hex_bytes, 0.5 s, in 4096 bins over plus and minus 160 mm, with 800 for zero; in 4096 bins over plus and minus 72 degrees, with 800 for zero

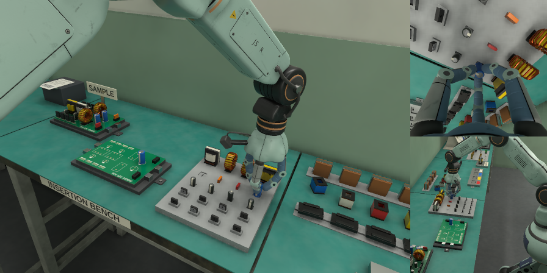R 152 402 506, 0 100 0, 47 0 88, 13, tips 0 -13 145, 14 7 146, -13 7 146. Base. Camera 432, 3 48 88, 100 -6 0

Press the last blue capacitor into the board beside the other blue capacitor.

8517F46CD800800800FFB800800800800800800800800800800800800
